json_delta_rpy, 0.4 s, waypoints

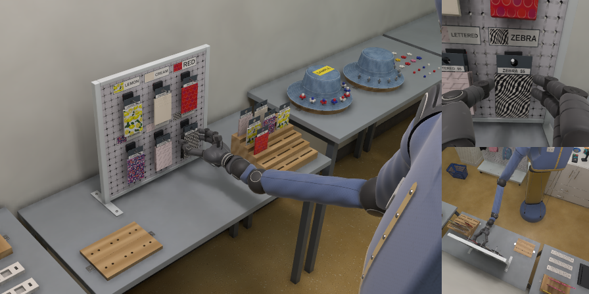R 868 -823 920, 89 -46 -1, -46 -89 -2, 73, tips 0 -52 177, 15 43 178, -15 43 178. Base. Camera 221 834 2076, 26 -79 -56, -94 -34 5

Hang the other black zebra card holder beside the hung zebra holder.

{"arm": {"position": {"x": 1.9, "y": -0.3, "z": 0.1}, "rotation": {"roll": 0.1, "pitch": 0.1, "yaw": 0.0}, "grip": 0.46}, "base": {"forward": 0.1, "left": 0.0, "turn_left": 0.0}}
